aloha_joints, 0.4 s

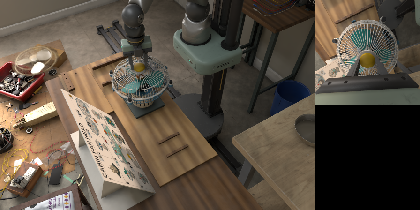R joints -32 15 -5 106 2 58 130, 452 212 1058, 0 0 -100, -97 25 0, 45. Torso joints 530. Base. Camera 744 1024 1797, -27 -60 -76, -89 45 -4
[-0.555, 0.267, -0.094, 1.855, 0.030, 1.019, 2.273, 0.41, 0.530, 0.000, 0.000, 0.000]

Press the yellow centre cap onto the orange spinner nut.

[-0.555, 0.280, -0.093, 1.864, 0.032, 0.997, 2.272, 0.32, 0.530, 0.000, 0.000, 0.000]
